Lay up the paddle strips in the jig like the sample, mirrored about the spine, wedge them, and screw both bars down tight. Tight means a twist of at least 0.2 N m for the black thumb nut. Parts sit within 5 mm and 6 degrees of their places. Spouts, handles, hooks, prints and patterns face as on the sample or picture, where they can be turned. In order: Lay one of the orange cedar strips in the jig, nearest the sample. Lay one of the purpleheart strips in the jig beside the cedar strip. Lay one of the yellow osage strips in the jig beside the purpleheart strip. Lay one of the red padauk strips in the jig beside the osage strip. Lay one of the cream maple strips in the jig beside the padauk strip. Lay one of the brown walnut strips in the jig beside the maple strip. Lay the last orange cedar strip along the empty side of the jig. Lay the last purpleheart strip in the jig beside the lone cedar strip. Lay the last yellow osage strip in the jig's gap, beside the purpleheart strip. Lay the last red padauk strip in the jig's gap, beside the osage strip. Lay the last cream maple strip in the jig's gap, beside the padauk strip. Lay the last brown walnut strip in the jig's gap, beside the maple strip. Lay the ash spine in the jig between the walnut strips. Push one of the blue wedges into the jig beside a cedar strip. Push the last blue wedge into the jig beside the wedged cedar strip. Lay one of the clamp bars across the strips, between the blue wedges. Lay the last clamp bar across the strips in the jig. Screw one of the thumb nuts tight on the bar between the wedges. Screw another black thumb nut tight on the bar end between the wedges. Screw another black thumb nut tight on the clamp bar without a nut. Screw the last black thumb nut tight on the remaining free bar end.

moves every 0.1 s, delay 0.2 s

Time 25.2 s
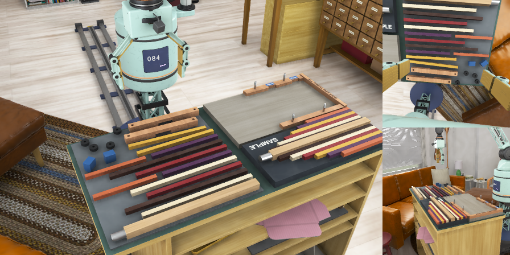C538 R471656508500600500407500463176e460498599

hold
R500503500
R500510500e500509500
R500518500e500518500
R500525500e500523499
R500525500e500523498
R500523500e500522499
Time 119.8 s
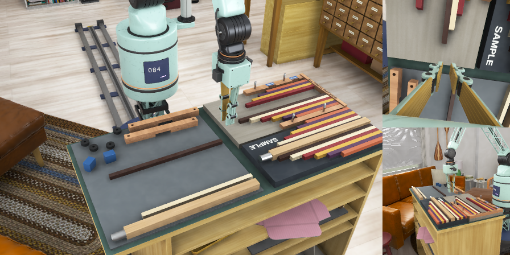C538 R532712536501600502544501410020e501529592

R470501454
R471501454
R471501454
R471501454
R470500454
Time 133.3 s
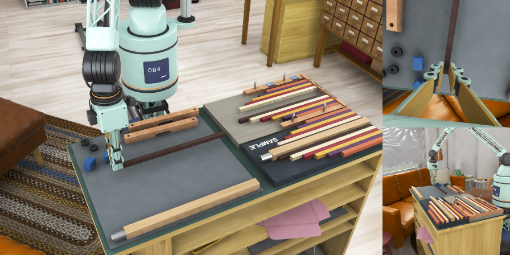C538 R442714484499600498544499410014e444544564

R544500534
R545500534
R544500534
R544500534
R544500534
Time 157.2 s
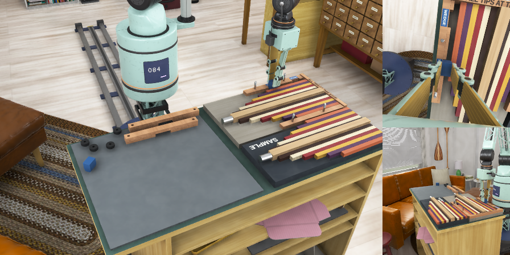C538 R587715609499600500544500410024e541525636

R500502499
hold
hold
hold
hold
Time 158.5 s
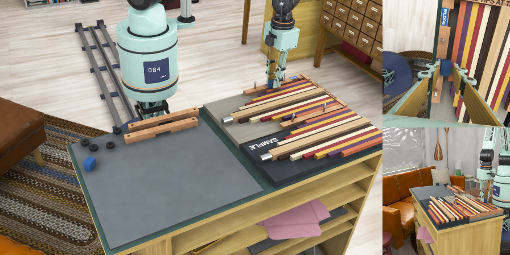C538 R587715608499600500544500410033e541525636

R501485501
R501486500
R501492500
hold
hold
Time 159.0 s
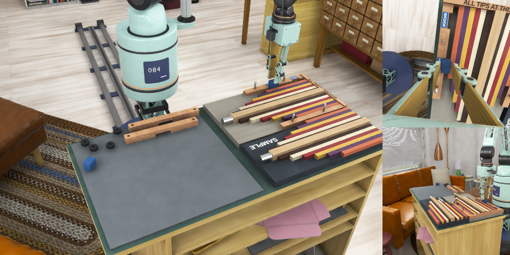C538 R587709609500600500544500410033e538522638

R500500500500500500467
hold
hold
hold
hold
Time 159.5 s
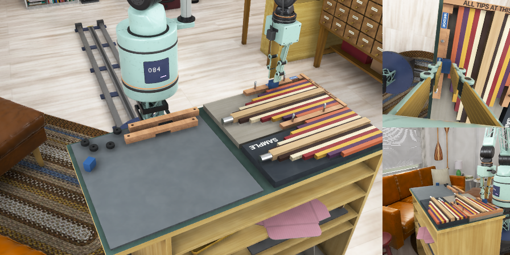C538 R588709609499600500544500410018e538522638

hold
hold
hold
R500503500
R500507500
R500510500
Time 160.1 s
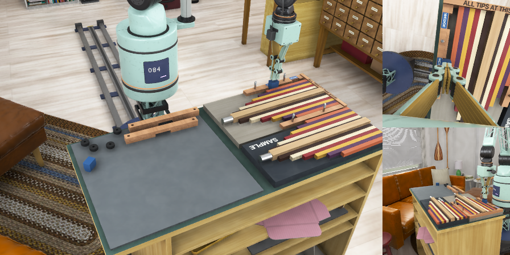C538 R588709609500600500544500410000e538522638

R499509500
R499510500
R499514500
R499517500
R499520500
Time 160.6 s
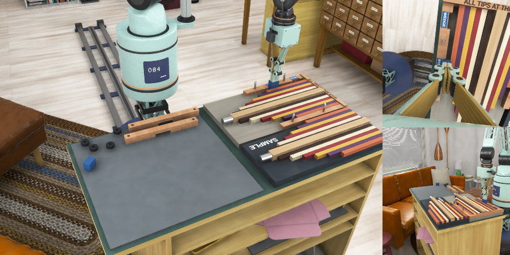C538 R588711609500600500544500410000e539523637

R499520500
hold
R499516501500500501500
hold
hold
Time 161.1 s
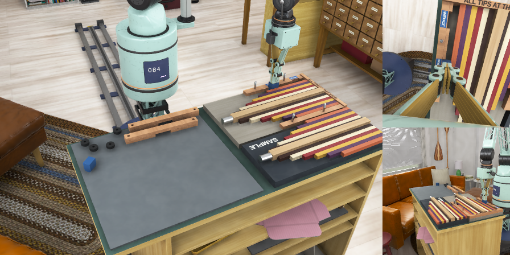C538 R588713609500600500544500410000e540524636

R499516501
R499518500
hold
hold
R499519501
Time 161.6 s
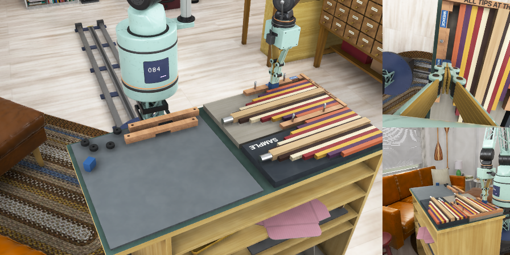C538 R588713609500600500544500410000e541524636

R499520501
hold
hold
R499509500
R499497500
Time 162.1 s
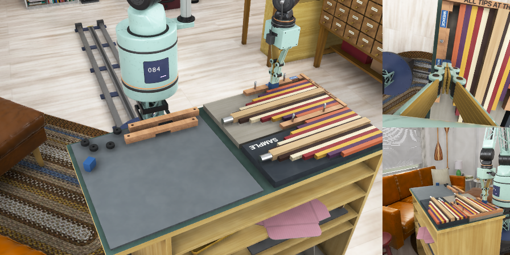C538 R588713609500600499544500410000e541524636

R497485499500501501500
R494475496500503500500
R480475486500509500500
R466481476500515500537
R457490471500517500500
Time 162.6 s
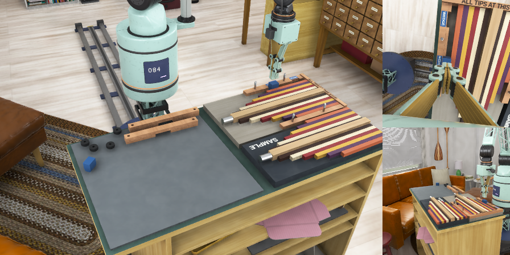C538 R585706607500600499541500409000e536521638

R454496469500518501500
R454500467500519502500
R454500467500518501500
R453500467499518501500
R452500467499518502500
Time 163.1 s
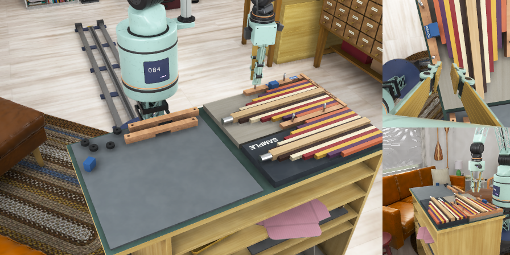C538 R562702591500600501509500400033e520515630

R453501467499519502500
R453501467499519502500
R453500467499518502500
R453500467499518502500
R453501467499518502500
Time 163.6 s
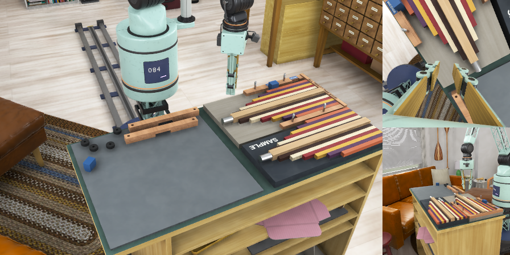C538 R537702574501600501475501403037e505513618

R453501467499518502500
R453500467499518503500
R453500467499518503500
R454501467499518502500
R452501466498519502500
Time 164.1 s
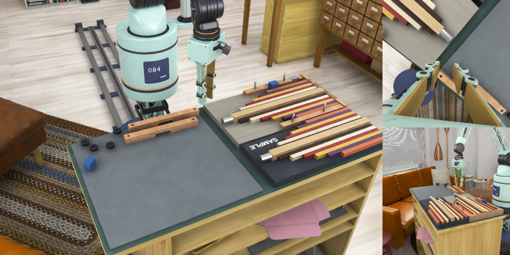C538 R511702557501600502445502417037e489513607

R452500466498519502500
R453500467499518502500
R453500466499518502500
R453501467499518503500
R453500467499518503500
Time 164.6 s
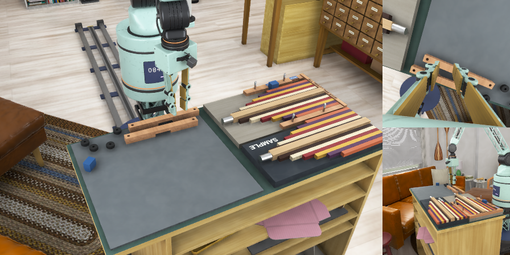C538 R486702540502600502420502440037e473516598

R453501466499518502500
R454500467499518502500
R453500467498518502500
R453500466498519502500
R453500466499519502500
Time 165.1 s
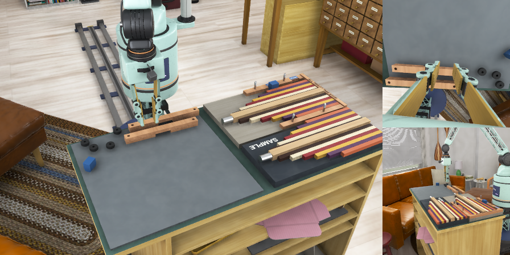C538 R461702523501600502405502470037e457520589

R454501466499518502500
R454501466499518502500
R453500466498518502500
R453502467498518501500
R455507468498518501500
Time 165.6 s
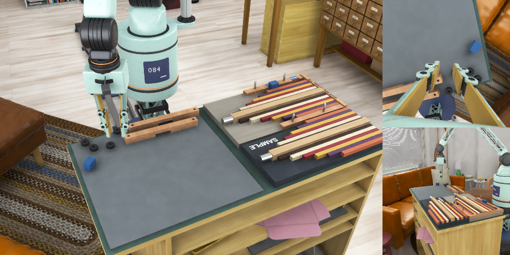C538 R436702505501600502400501504037e442527581

R460515471499517502500
R474521480499513502500
R488523490498509502500
R497515497498505502500
hold
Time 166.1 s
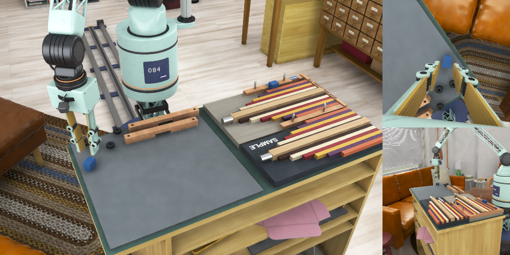C538 R416708492502600502405501533037e429537572

hold
hold
R501508500
R502515499499499500500
R501517498
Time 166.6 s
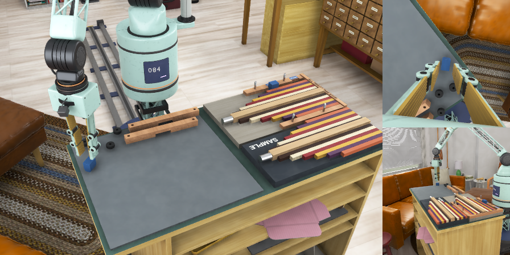C538 R416711492500600500406500535037e429539570

R500514499
R500511500
R500510500500500501477
R500506500
hold
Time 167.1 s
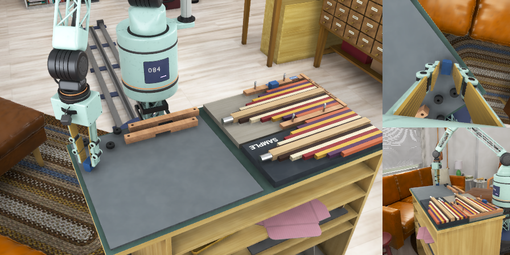C538 R416719491500600500406500534037e429543567

hold
hold
hold
hold
R501488500
R503474502500501500500
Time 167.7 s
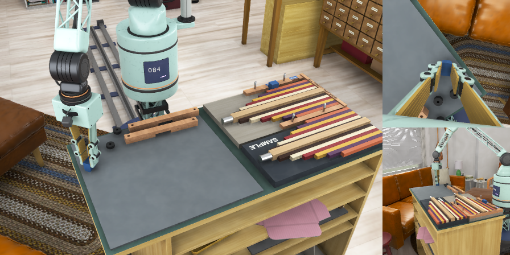C538 R416720491499600500406500534024e429544566

R512461508500503500500
R522459515500504499500
R534467523501505500500
R541478528501505500500
R546489530502505499500
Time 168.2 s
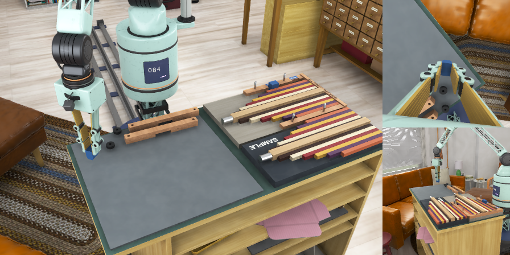C538 R421706495500600498407500538024e433534575

R546495532502505499500
R547499532502505499500
R548500532501505499500
R547500532501504498500
R547501532501504498500
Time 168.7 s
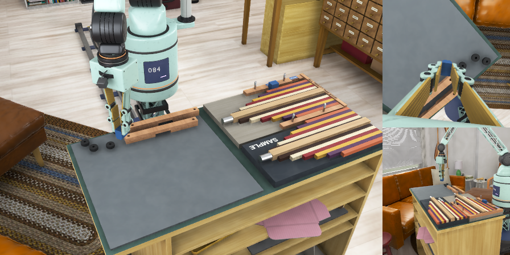C538 R445699510498600498411499547024e448523586

R547501532502505498500
R548501532502505498500
R547501532502505498500
R547501532501505498500
R547501532501505498500
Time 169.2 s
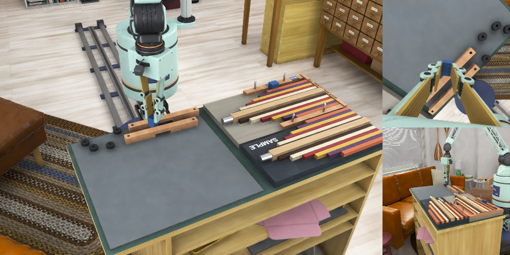C538 R470699527498600498416500554024e463517594

R547500532501505498500
R548500532502505498500
R548501532502505499500
R548502532502505498500
R548501532501505498500
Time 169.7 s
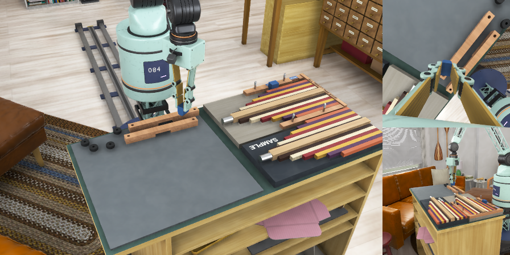C538 R496699544499600498421500562024e478513603

R547501532501505498500
R548500532501505498500
R548500532502505498500
R548501532502505498500
R548501532502505498500
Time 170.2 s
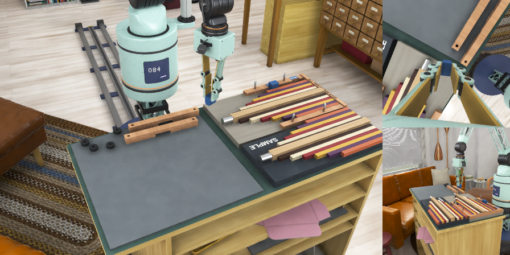C538 R521699561498600498428500569024e494512613

R548501532501505498500
R548500532501504498500
R549501532501504498500
R549501532502505498500
R548501532502505498500
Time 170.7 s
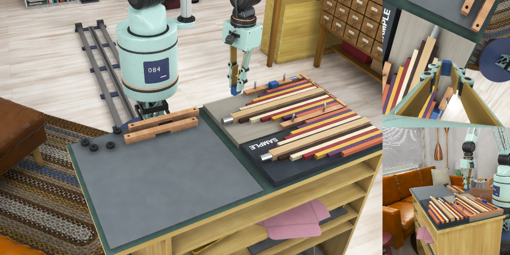C538 R547699577498600498434500575024e509512623

R548501532502505498500
R549501532501505498500
R549501532501505498500
R548500532501505498500
R548501532501505497500
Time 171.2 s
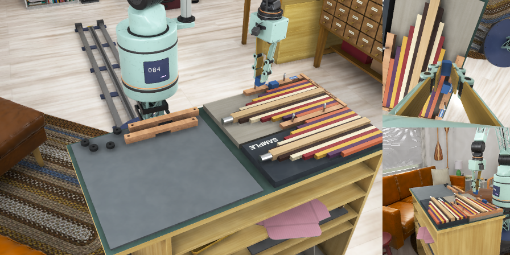C538 R572700594498600498442500581024e524515633

R548502533502505498500
R548501532502505498500
R549502532501505498500
R546508531501504498500
R542515528501504498500
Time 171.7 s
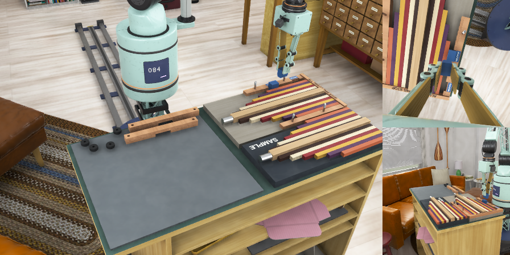C538 R598699611498600498450501586024e537519644

R528521518501503498500
R514522508501503498500
R505515502
hold
hold
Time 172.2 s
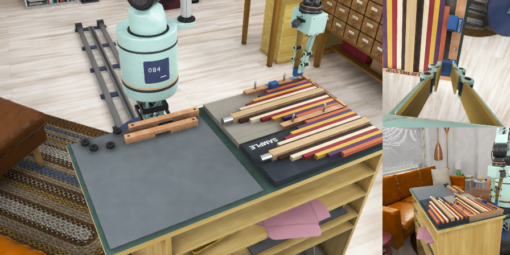C538 R615707622498600498456501590024e551528649

R499509499
R499516499501499500500
R500516499
R500511499
R500509500
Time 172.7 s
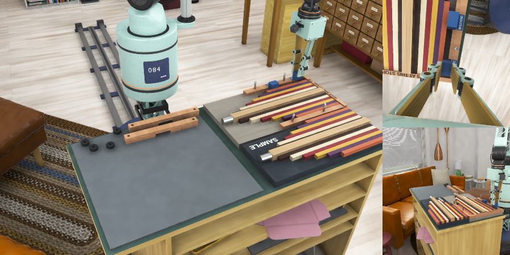C538 R615712622500600499456500590024e553530648

R500511500
R500512500
hold
hold
R500508500
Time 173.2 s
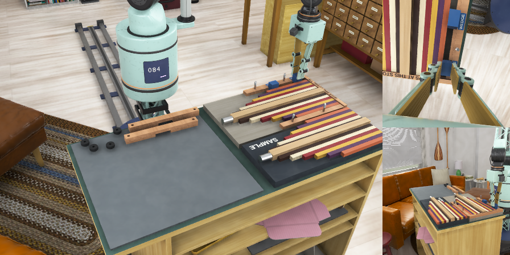C538 R615713622500600500456500590024e554531647

R500505500500500500510
R500504500500500500508
R500503500
hold
hold
hold
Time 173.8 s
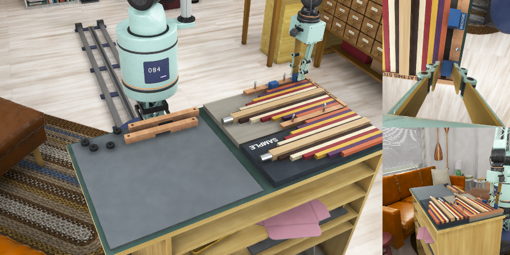C538 R615715622500600500456500590033e554532646

hold
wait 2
R500495500
R500490500
R500486500
R501487499
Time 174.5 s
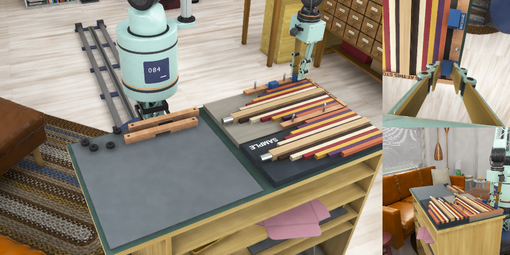C538 R615713622500600500456500590033e554531647

R501492499
hold
hold
R500500500500500500467
hold
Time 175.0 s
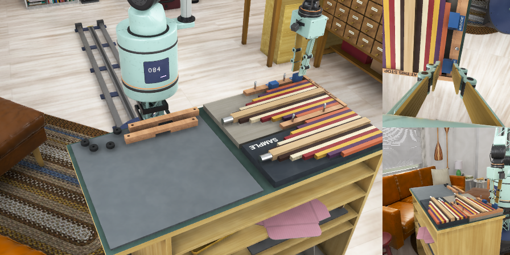C538 R615709622500600500456500590033e551528648

hold
hold
hold
hold
hold
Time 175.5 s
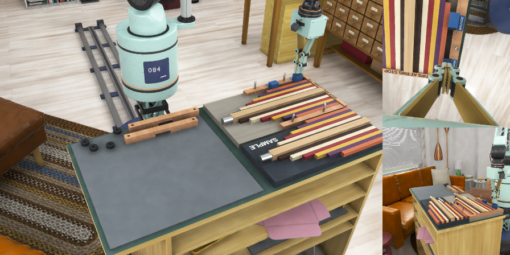C538 R615708622500600500456500590000e551528648

hold
R500504500
R500507500
R500509500
R500509500
R500509500
R500512500
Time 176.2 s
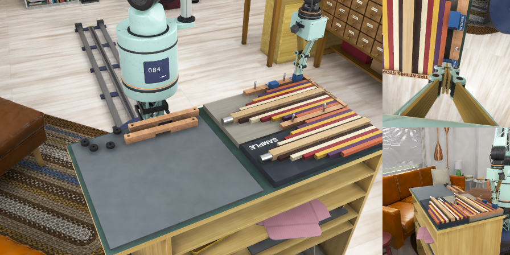C538 R615711622500600500456500590000e552530647

R500516500
R500520500
R500522500
R500523500
hold
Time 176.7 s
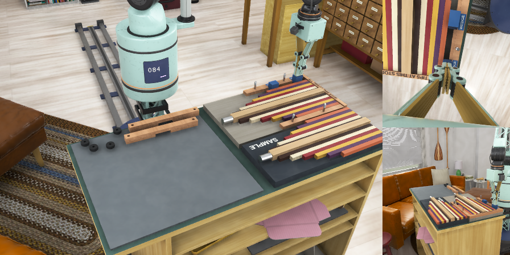C538 R615712622500600500456500590000e553531647

hold
R500520500
R500521500
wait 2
R500510500
R499498500
R498487499
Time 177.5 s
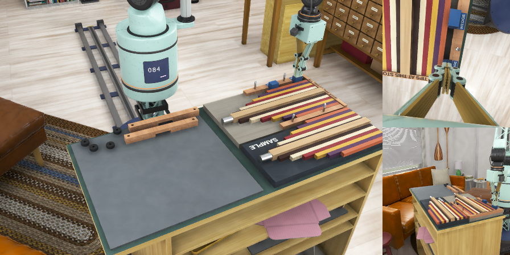C538 R615713622500600500456500590000e554531646

R493477497
R479477490
R464483483500501500537
R455491478
R452497477
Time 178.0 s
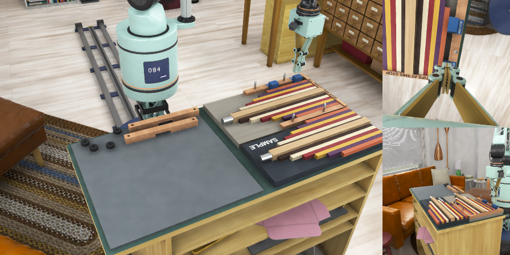C538 R611706620500600500455500590000e548526647

R451501476
R451499475
R451500475
R450500476499501502500
R450500476
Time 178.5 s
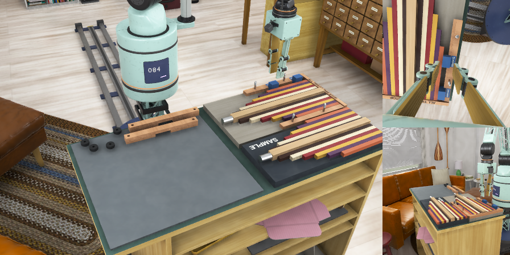C538 R586704608502600500456501590037e532518639

R451500476
R451500476
R451500476
R451500476
R450500476499501503500
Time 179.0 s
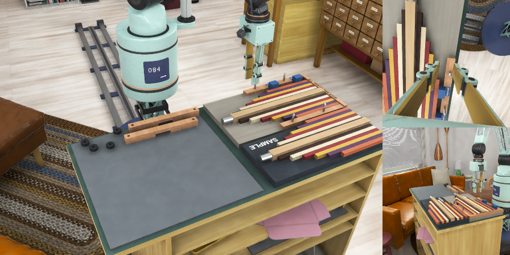C538 R559704596502600500457501590037e518513630

R451500476
R451500475
R450501475
R450501476499501502500
R451500475
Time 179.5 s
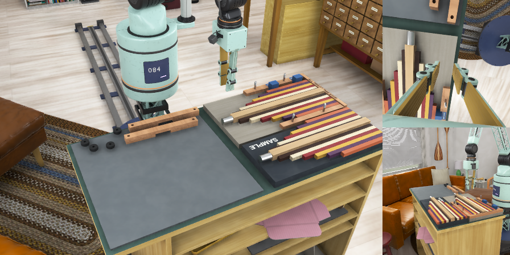C538 R533704583502600500458501591037e502511621

R450500475
R450500476
R450500476
R450500475
R451503475
